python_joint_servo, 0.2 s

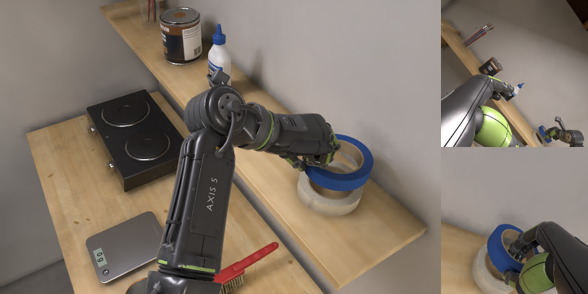R joints -7 133 31 68 79 -87 55, 433 -582 83, 19 -29 -94, 42 -84 34, 14, tips 15 31 124, 23 61 125, 6 59 125, -10 42 56, -22 41 51. L joints 90 36 -16 111 -96 67 -69, 370 84 181, -8 -99 9, -99 7 -8, 96, tips 15 12 123, 21 -106 124, 4 -106 125, -13 -107 122, -28 -104 102. Torso joints 448. Camera -29 -552 527, 70 19 -68, 25 -97 -1
right.servo_j([-0.131, 2.328, 0.537, 1.183, 1.371, -1.521, 0.952])
right.gripper.move(0.014)
right.move_thumb(0.015, 0.031, 0.124)
right.move_index(0.023, 0.061, 0.125)
right.move_middle(0.006, 0.059, 0.125)
right.move_ring(-0.010, 0.042, 0.056)
right.move_little(-0.022, 0.041, 0.051)
left.servo_j([1.566, 0.620, -0.287, 1.933, -1.672, 1.167, -1.211])
left.gripper.move(0.096)
left.move_thumb(0.015, 0.012, 0.123)
left.move_index(0.021, -0.106, 0.124)
left.move_middle(0.004, -0.106, 0.125)
left.move_ring(-0.013, -0.107, 0.122)
left.move_little(-0.028, -0.104, 0.102)
torso.move(0.448)

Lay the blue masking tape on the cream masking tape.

right.servo_j([-0.113, 2.303, 0.524, 1.237, 1.353, -1.522, 0.983])
right.gripper.move(0.000)
right.move_thumb(0.018, 0.052, 0.117)
right.move_index(0.022, 0.052, 0.122)
right.move_middle(0.005, 0.050, 0.120)
right.move_ring(-0.011, 0.042, 0.056)
